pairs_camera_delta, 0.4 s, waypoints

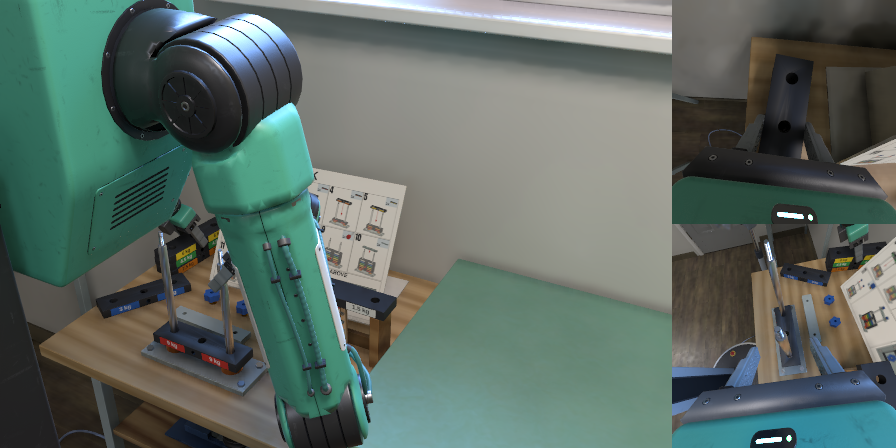R -185 86 1260, -55 52 65, 49 -43 76, 74. L -346 33 1731, 30 57 77, 80 28 -52, 56. Base. Camera 920, -1 -87 -48

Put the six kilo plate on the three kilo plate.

R: position x=+0 y=+0 z=-1 | L: position x=-7 y=+13 z=-46 rotation rx=+0.4 ry=+6.1 rz=+3.0 grip=-10 | base forward=+0 left=+0 turn_left=+0.0
